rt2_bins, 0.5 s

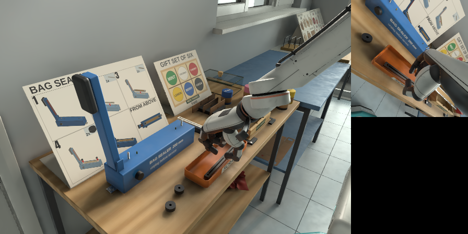R 512 114 726, -8 -21 -97, 100 0 -8, 10, tips 24 44 155, 25 89 156, 9 61 102, -14 57 90, -31 56 81. Camera 230 710 1222, 55 -68 -49, -77 -63 2

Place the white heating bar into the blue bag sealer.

0 149 118 169 131 121 85 234 128 128 128 128 128 128 128 128 130 128 128 130 128 127 130
